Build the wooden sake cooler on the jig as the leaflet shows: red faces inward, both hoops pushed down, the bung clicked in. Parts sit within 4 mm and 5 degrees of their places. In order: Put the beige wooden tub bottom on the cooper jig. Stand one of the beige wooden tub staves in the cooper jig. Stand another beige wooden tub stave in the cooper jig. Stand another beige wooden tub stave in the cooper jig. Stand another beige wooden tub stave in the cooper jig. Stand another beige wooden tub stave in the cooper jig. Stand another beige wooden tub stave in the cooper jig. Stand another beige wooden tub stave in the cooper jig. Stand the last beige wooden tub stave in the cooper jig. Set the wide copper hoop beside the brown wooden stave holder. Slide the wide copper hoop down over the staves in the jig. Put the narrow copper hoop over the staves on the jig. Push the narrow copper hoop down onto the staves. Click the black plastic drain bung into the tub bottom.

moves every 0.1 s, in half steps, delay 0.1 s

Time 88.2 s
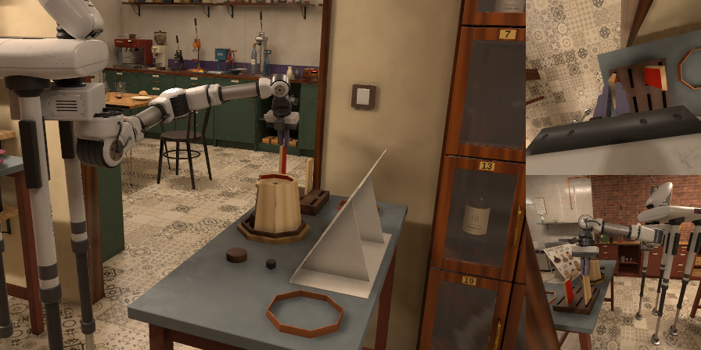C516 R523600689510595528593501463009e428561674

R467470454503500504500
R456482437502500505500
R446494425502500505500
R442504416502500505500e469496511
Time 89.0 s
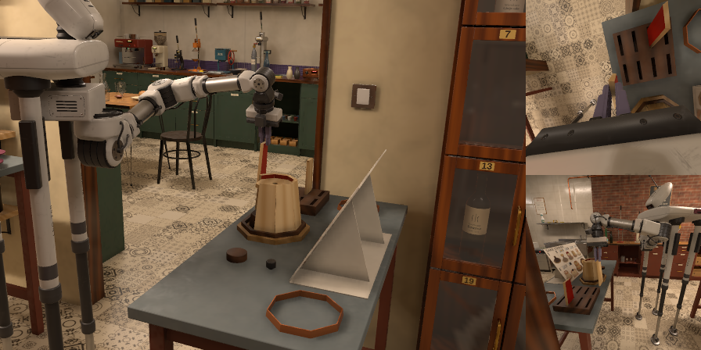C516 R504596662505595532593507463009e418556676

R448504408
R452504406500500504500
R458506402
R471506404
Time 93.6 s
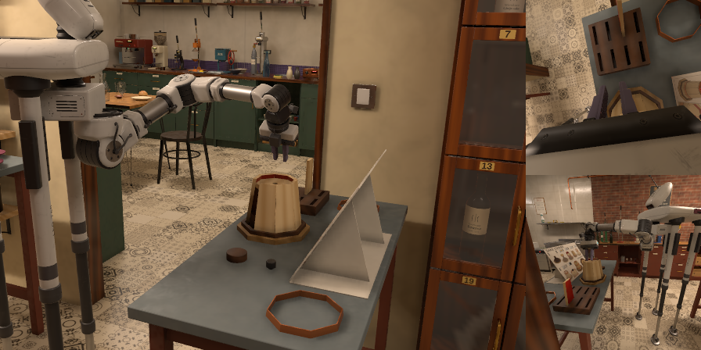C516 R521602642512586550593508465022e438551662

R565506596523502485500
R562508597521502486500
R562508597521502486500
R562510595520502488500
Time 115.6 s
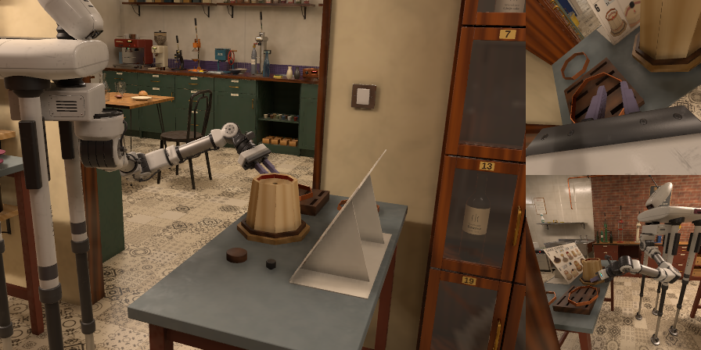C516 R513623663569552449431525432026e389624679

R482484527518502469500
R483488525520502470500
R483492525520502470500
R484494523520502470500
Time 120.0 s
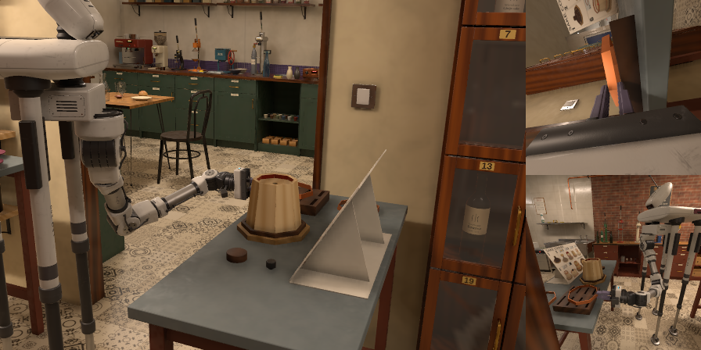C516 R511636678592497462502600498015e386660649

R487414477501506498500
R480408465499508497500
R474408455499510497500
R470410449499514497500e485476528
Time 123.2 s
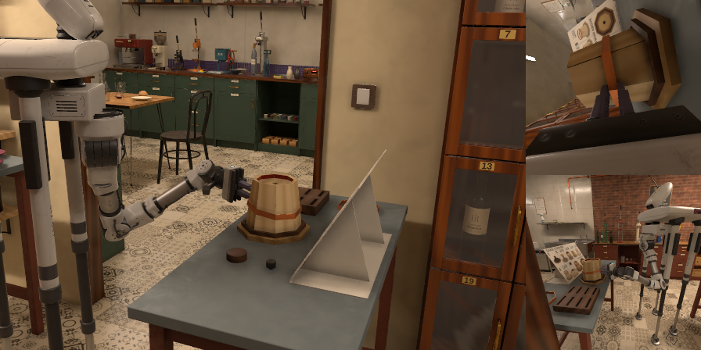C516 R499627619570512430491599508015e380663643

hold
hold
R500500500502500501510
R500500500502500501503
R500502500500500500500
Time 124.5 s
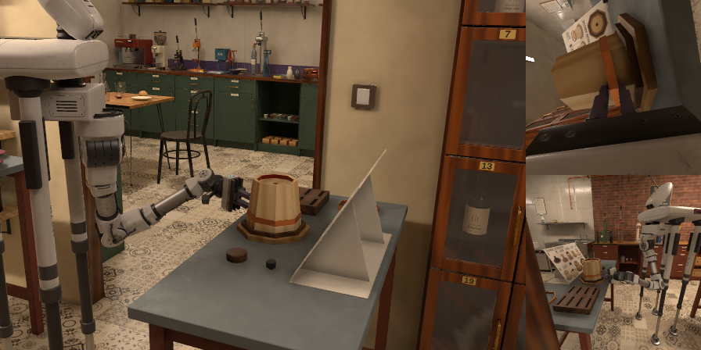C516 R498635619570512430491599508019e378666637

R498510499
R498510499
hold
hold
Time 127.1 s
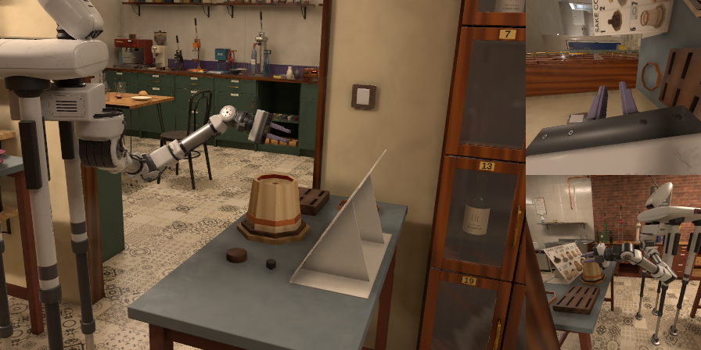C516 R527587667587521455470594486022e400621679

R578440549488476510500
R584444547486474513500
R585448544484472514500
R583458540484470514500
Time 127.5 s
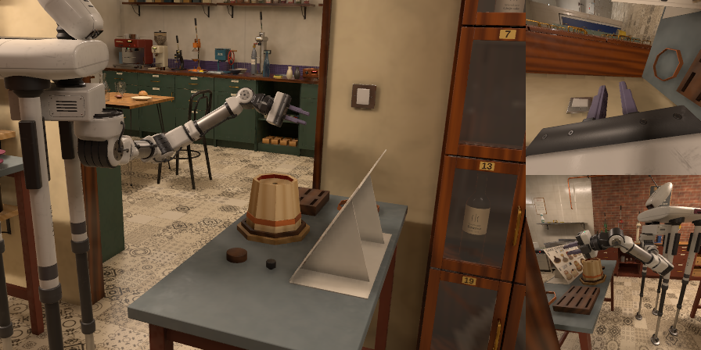C516 R544574677591525467465589472022e413603682

R578468536482470513500
R573480529480468512500
R569490524480468512500
R561502518482468513500
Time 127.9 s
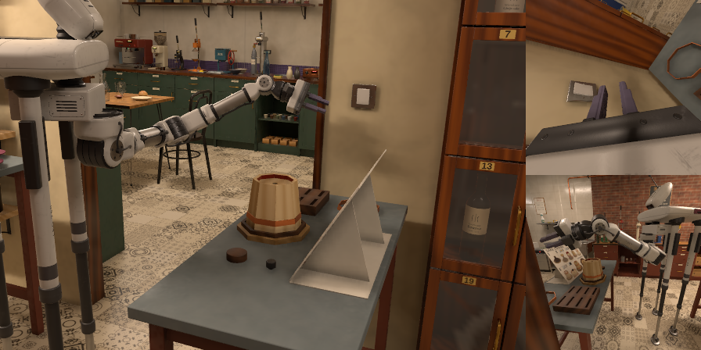C516 R561566684593531483464580452022e426587678

R554510512480468512500
R548522507479468510500
R543530504479468510500
R538540501479470510500
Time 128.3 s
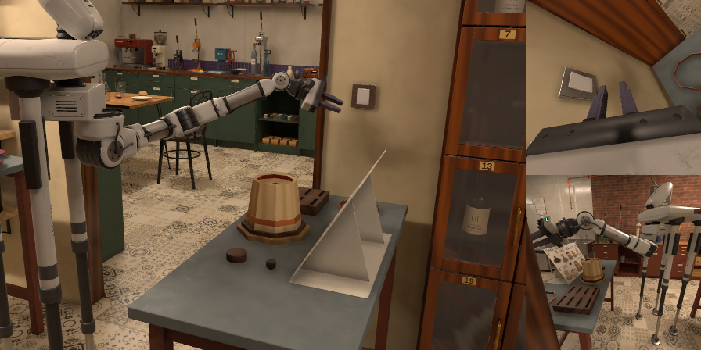C516 R575568687592538500472567432022e438577671

R534548495479470510500
R530558490478470507500
R525562486478470507500
R520574483478470507500
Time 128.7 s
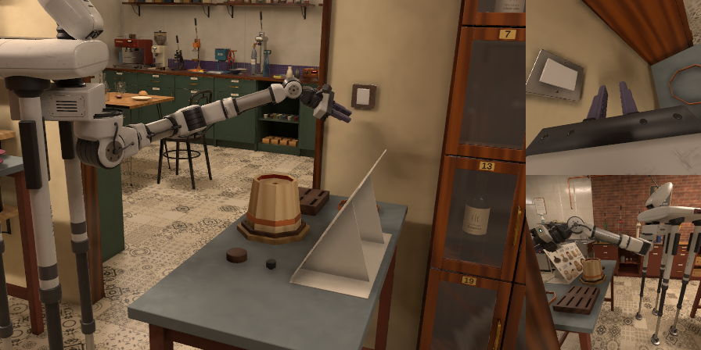C516 R582578685588545514486554417022e444577666

R516582481478470504500
R511594479476470503500
R507600477478470504500
R504604475479472502500
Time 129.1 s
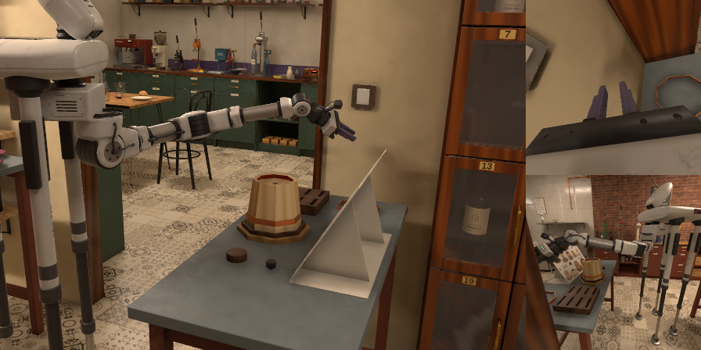C516 R585597681582552525504539408022e448583664

R499608475479474501500
R498610479479476501500
R496606478481476502500
R494606481482476500500
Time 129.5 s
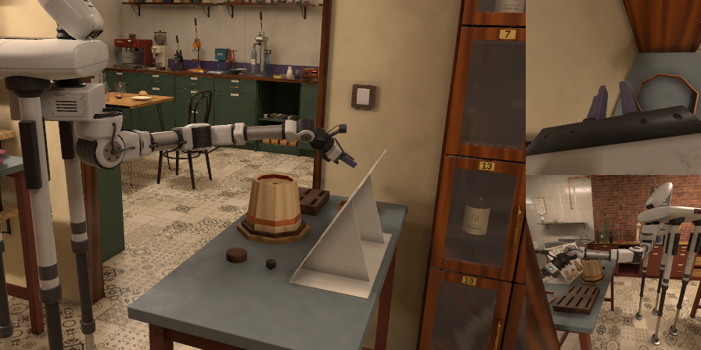C516 R585620676576557532522525406022e450594661

R492600485482476500500
R493578492485480499500
R497550496489486499500
R498524499494492499500
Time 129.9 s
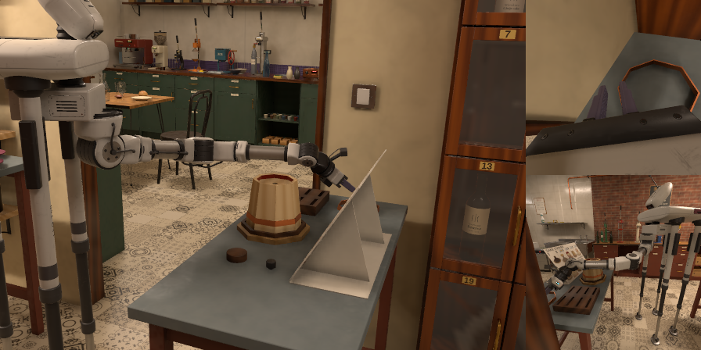C516 R583639673571560537537513408022e452602658

hold
R500500500
hold
R500502500
R500508500
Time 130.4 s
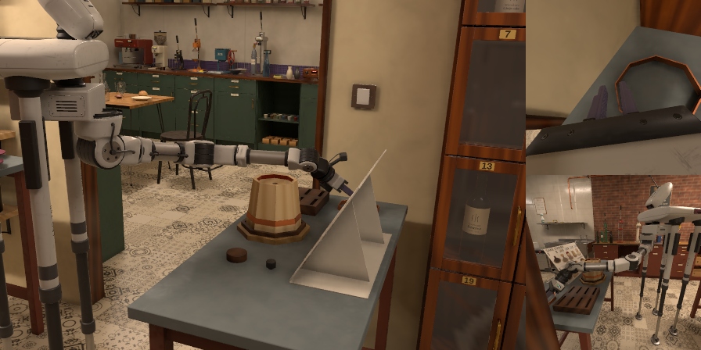C516 R583641673570561538539512409022e452603658

R499518502501500503500
R500520500
R500518500
R500516500
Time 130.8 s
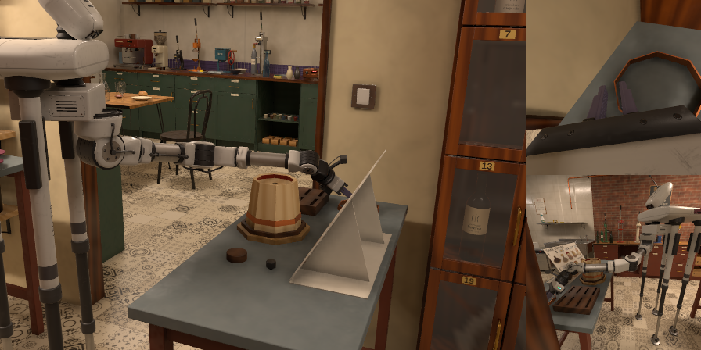C516 R583644673569561538539512409022e452604657

R500516500
hold
R498504499
hold
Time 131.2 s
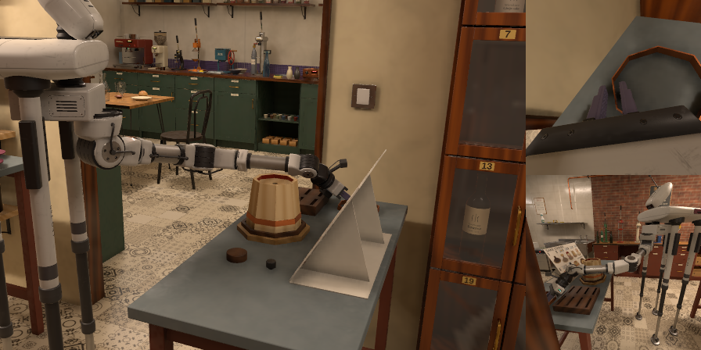C516 R583647673569561538539512409022e452605657

hold
R502500501500502500478
hold
R500500500
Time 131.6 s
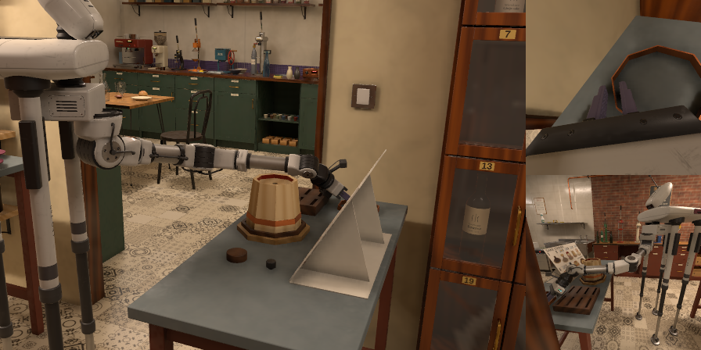C516 R583647673570561537538512408022e452605657

hold
hold
hold
R500496500
R498476499
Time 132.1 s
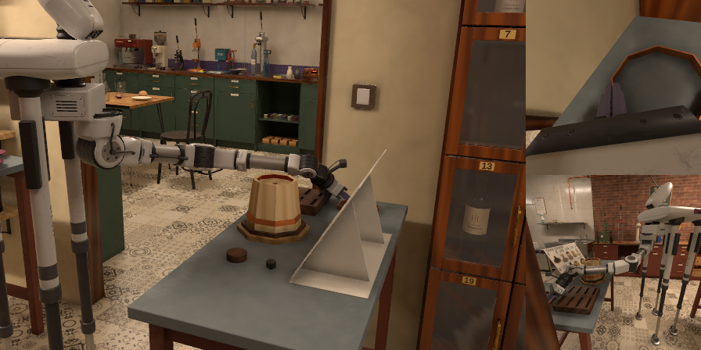C516 R583647673570561537538512408001e452605657

R496452498500502500500
R483426494498506499500
R470410489498508499500e466460541
R454406481500512500500e455460549
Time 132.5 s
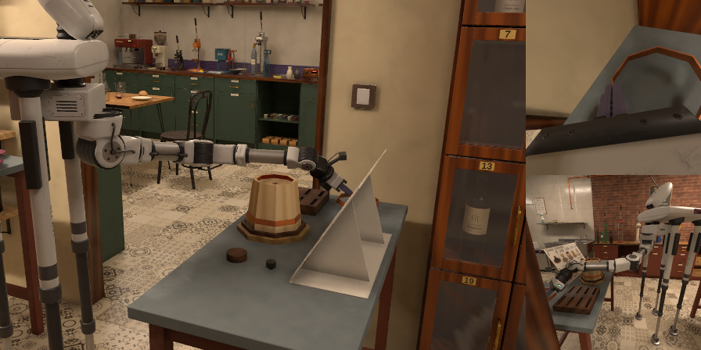C516 R581638672570561536536512408001e450602660

R445410472500514500500e450462549
R440418463500514500500
R440420456498516499500
R438426446498516499500
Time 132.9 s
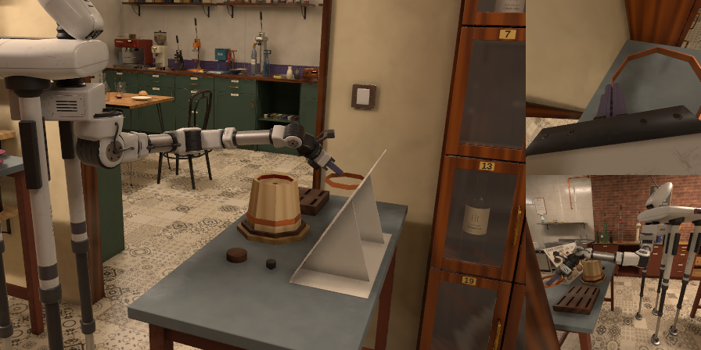C516 R570619667574561529527512405001e440594670

R434434441500516500500
R430442435500514500500
R426450433500512500500
R424456434498512499500
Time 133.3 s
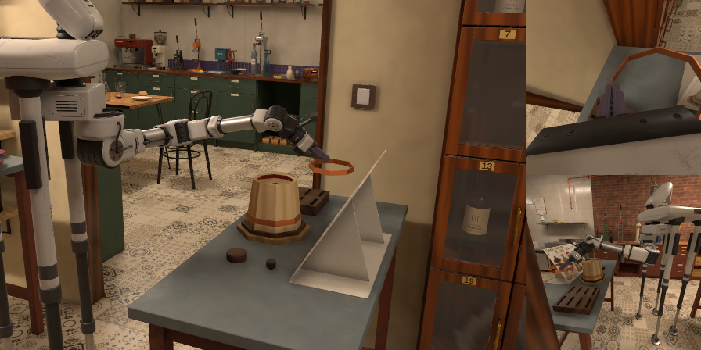C516 R554603652577561520515512402001e427587678

R421464435497510501500
R417472435499508502500
R415478434500508500500
R412488435498508499500
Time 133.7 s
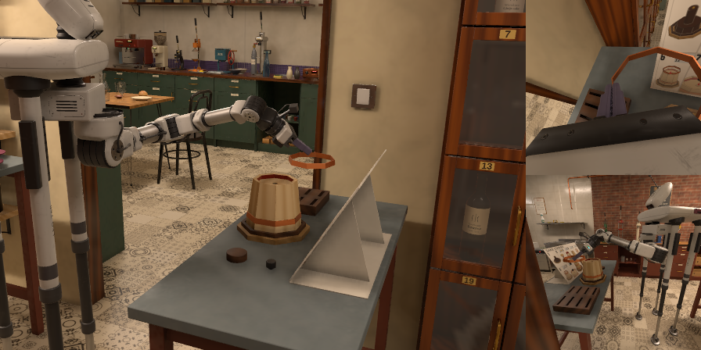C516 R536596638578561514508512401001e419585681

R412498439497508501500e465496511
R419510447499506502500e464498513
R432522456500504500500
R455532470499504502500
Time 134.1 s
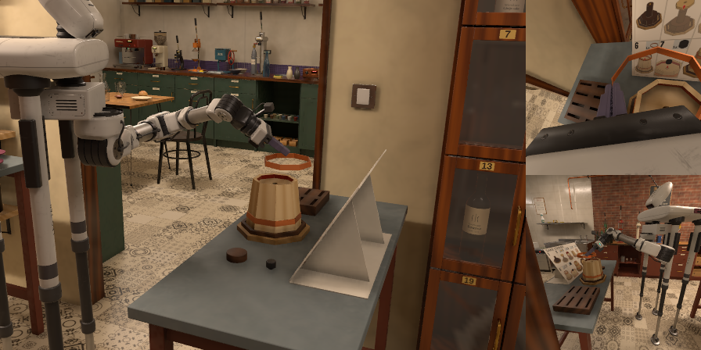C516 R520595627579561510503512401001e413585683

R477532484497504501500
R490522493
R496508498
hold
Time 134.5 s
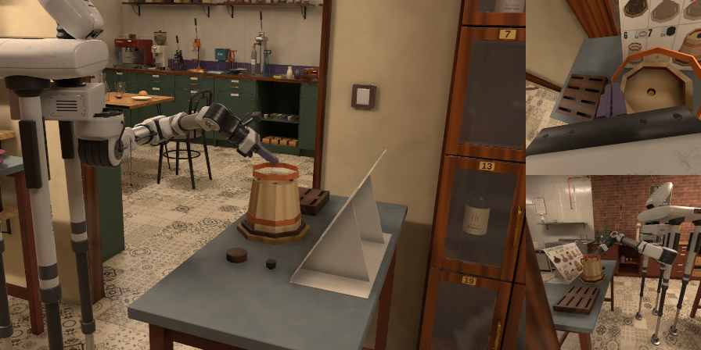C516 R514602622579561508501511401001e410589684

hold
R500504500497500501500
R500510500
R501512503497500501500
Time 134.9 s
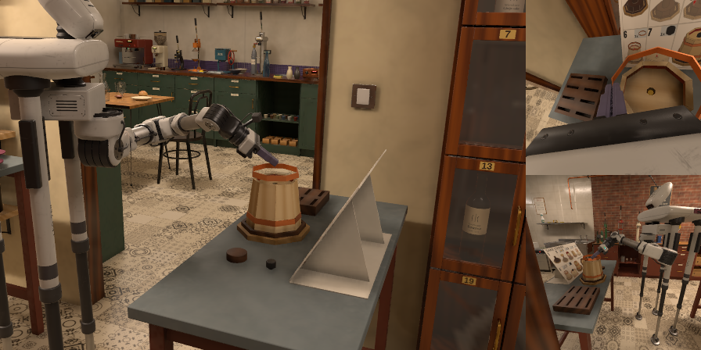C516 R514603623578562507501511401001e410589684

R500512500
R500510500
R500510500
R500508500
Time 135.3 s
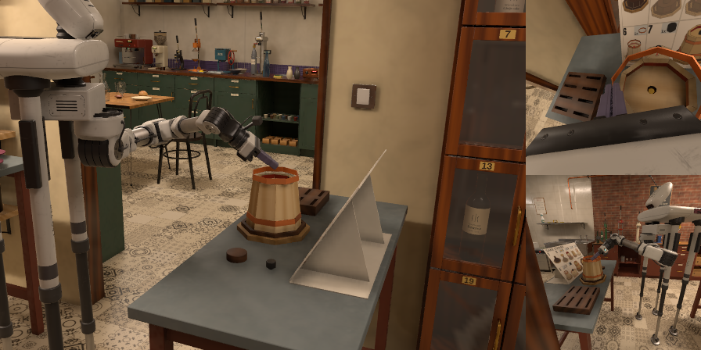C516 R514605623578562507501510400001e409591684

R498504499
hold
hold
R500500500500500500525
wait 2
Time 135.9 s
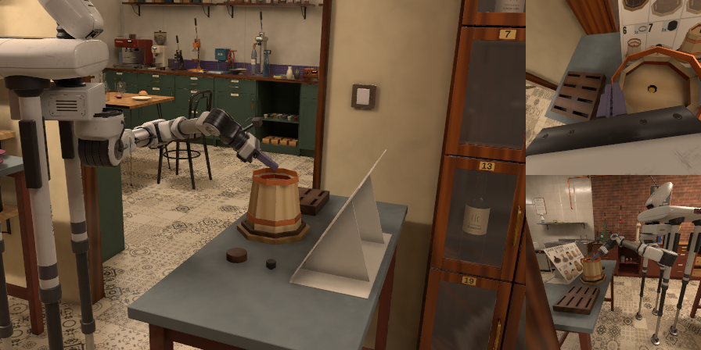C516 R514606623578562507501510401001e409591684

hold
hold
hold
R500498500
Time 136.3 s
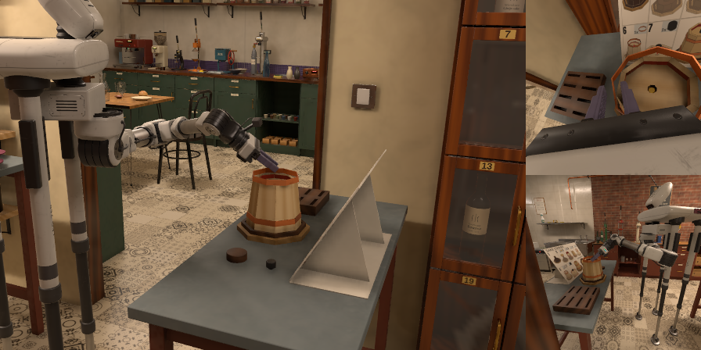C516 R514606623578562507501510400026e409591684

R501482498498500499500
R501460498496502498500
R503434499492504498500
R504414502488504496500
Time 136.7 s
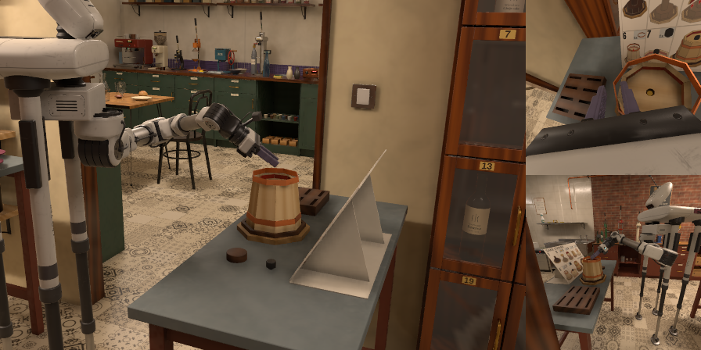C516 R514597623579561504500507400026e410588684

R503400508485506494500
R502394517483508494500
R501394530480508494500
R498402539478510495500
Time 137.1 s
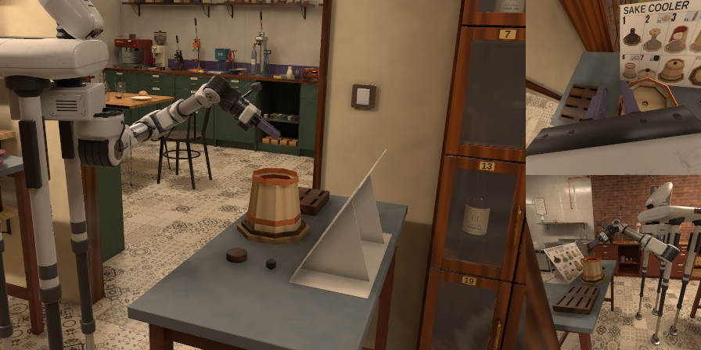C516 R514575626581558492495494400026e408584684

R492420546476512494500
R490440551471512494500
R487462552469512495500
R486482549468512497500
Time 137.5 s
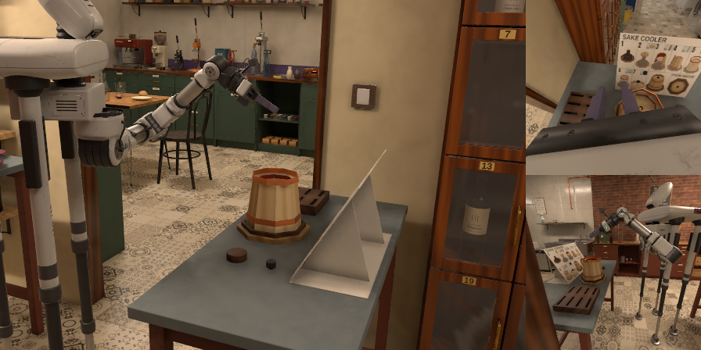C516 R512561636582551474486474405026e404589685

R485500542465514498500
R486514536464514500500
R486524527465514502500
R487532520466514505500
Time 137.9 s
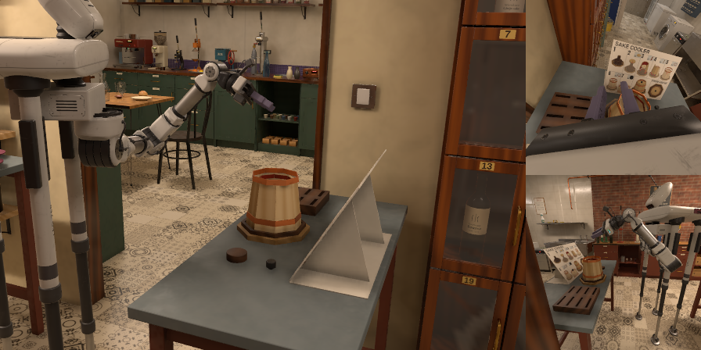C516 R509563644578541453476450417026e402604684

R488540514466514505500
R486544509465516507500
R487548503466516509500
R490550497468514510500
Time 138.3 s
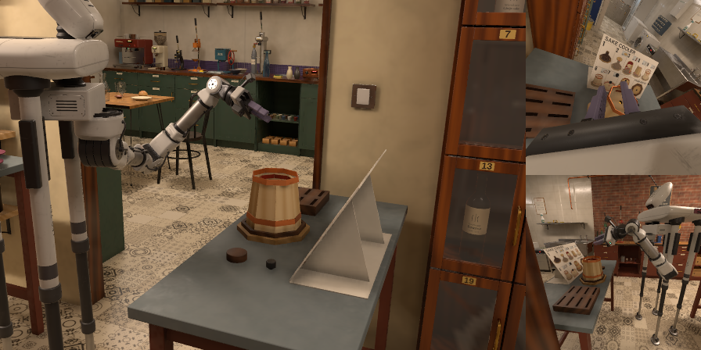C516 R506571646571532437471432433026e401615681

R491554491468514510500
R491558486467514512500
R493560483468514515500
R493560478469516516500
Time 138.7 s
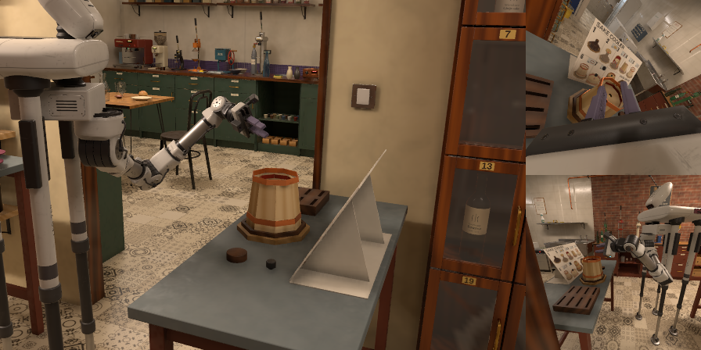C516 R504582644562520424472415455026e401628675

R493560470470516518500
R496562464472514519500
R498562461472514519500
R500560457471516521500
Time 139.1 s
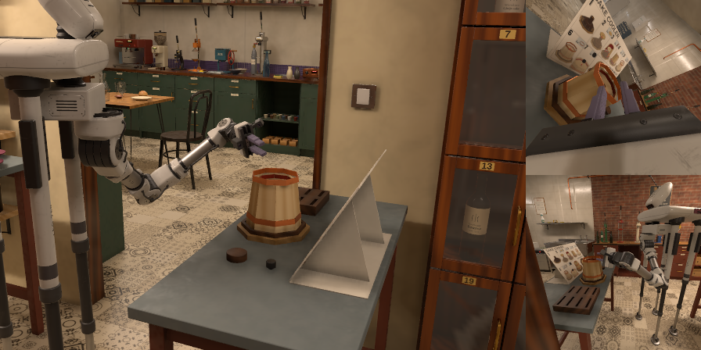C516 R503597636550507413482403481026e401642666

R500554455475516523500
R501544458477514522500
R499526470482510518500
R499512484486508513500
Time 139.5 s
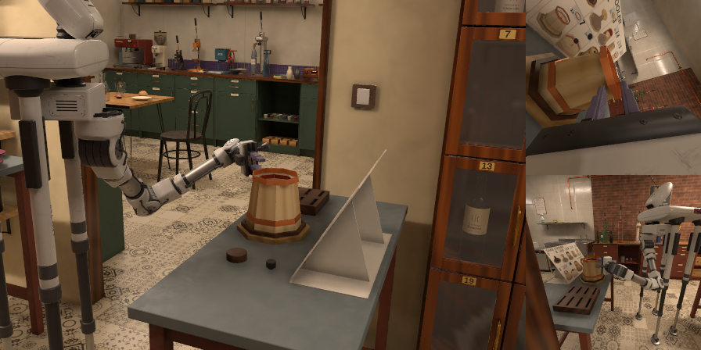C516 R503606628541499409495400498026e402647661

hold
hold
hold
R503500490
R507500481499500502500
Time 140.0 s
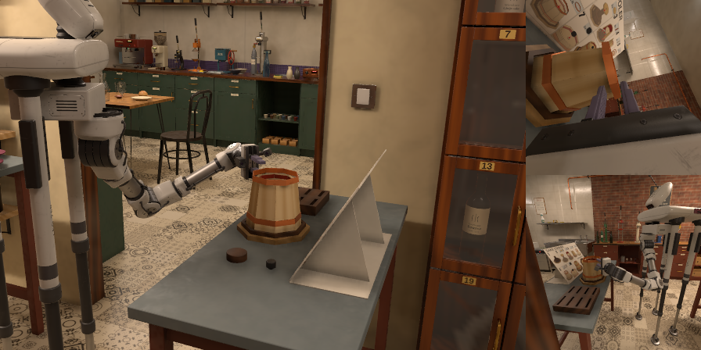C516 R503607627538497408499400503026e402648660

R508500480
R508500484
R507500486
R505500487
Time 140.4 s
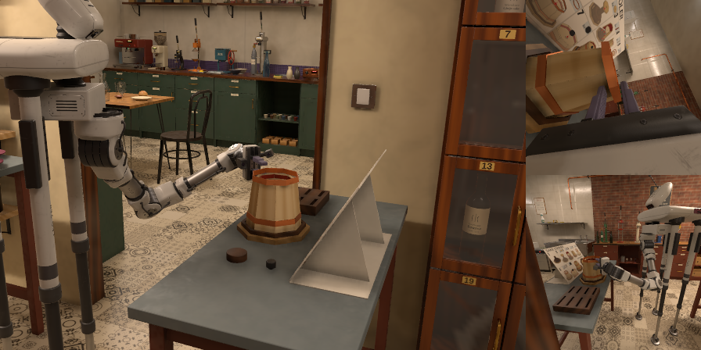C516 R505607623538497408500400503026e403649659

R502498492
R501498498
hold
hold
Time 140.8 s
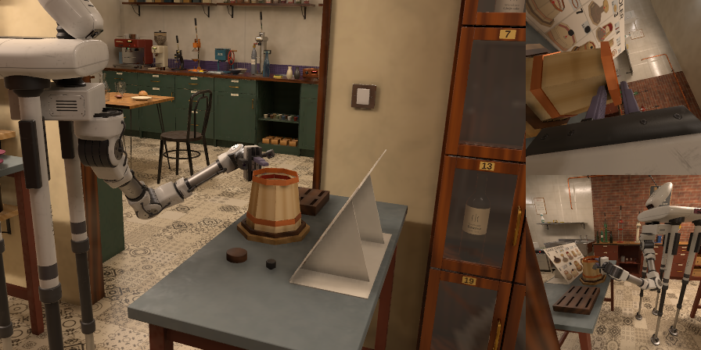C516 R505606621538497408500400503026e404649659

R500500500500500500474
hold
hold
hold
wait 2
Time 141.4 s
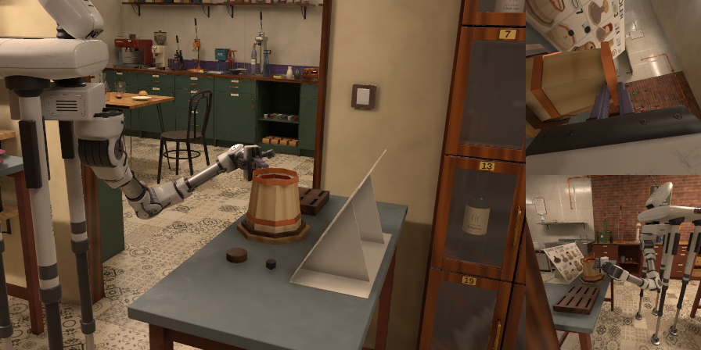C516 R505607621538497408500400503015e404649659

R500500500500502500500
R504500502500506500500
R508498502500512500500
R510498503500516500500
R510496503500516500500
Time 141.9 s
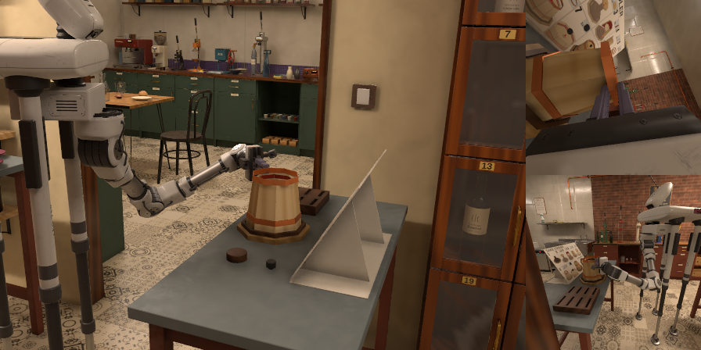C516 R507606622532497405500400503015e408646661

R512498504500520500500
R516500504500526500500
R518500505498528499500
R516502504501526498500
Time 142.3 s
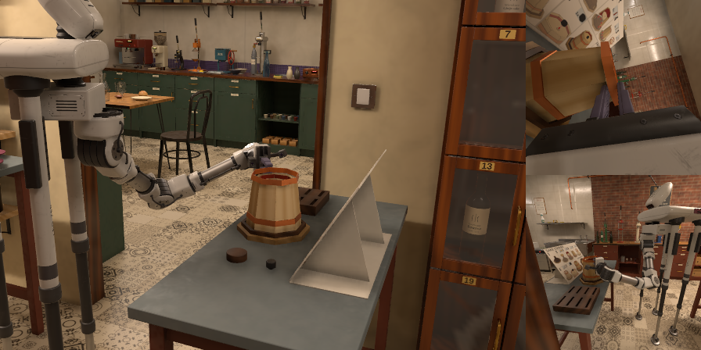C516 R509606623518498402501400503015e416640663

R511502501506518501500
R505502498511510501500
R503504499513506500500
R503506499513504500500
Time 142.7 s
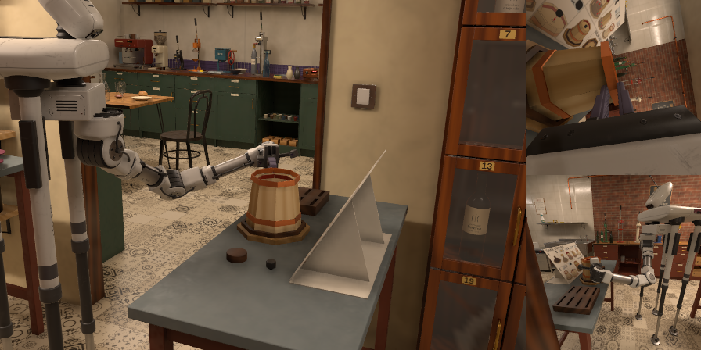C516 R511607623503503400501400497015e425631665

R504506497512504499500
R504504497511504501500
hold
hold
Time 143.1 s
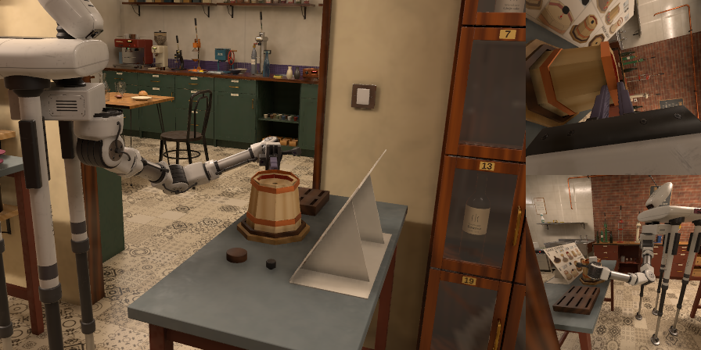C516 R512608623500512401501401488015e427628666

hold
R499500502501500498510
R499500502501500498503
R501506503500500500500
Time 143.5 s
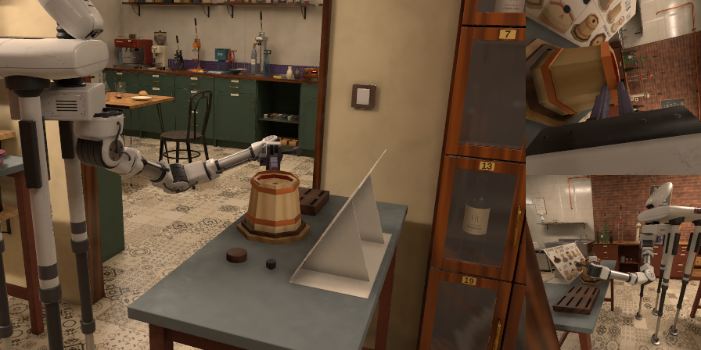C516 R512608623500512401500401488016e427628666

R501516503
R499524502
R499528502
R501524503
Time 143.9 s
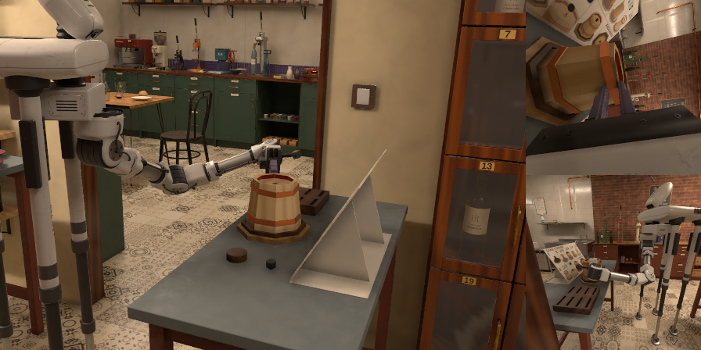C516 R512612623500512401500401488019e427629666

R501518503
R499514502
R499512502
R499512502
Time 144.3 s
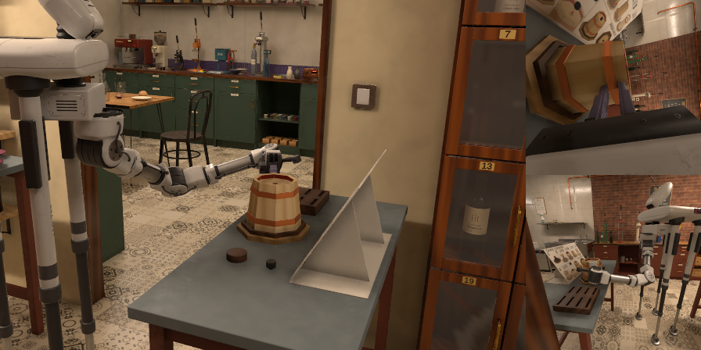C516 R512616624500512401500401488018e426631665

R500512500
R500508500
hold
hold
R502500510502500501523
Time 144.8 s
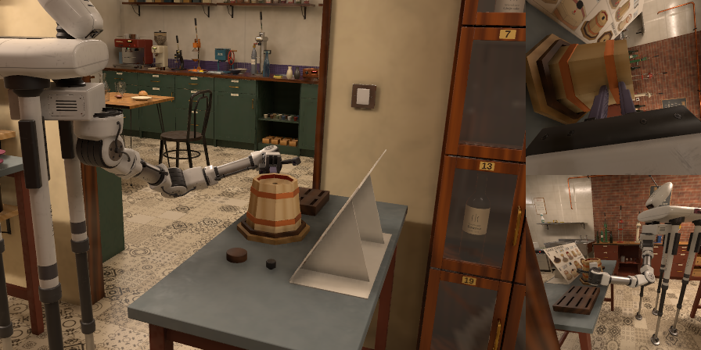C516 R512617624500512401500401488019e426631664

R501494521
R501488530501500498500
R500482536503500495500
R498472535505498491500
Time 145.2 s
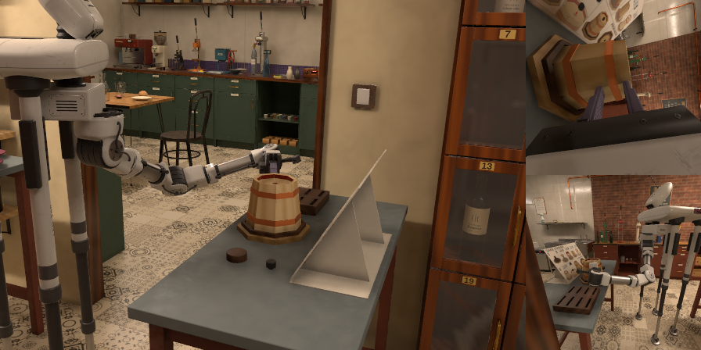C516 R512616629500513401500401487042e427628666

R497458528506498488500
R495444511508498484500
R492432489512498481500
R493428465514498478500
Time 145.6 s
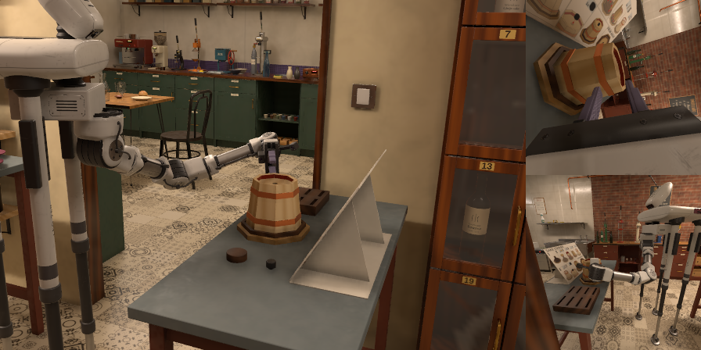C516 R511607633503517401491402483042e426624669

R494428445516498477500
R496436428517496475500
R497448418521496472500
R501466411523496473500
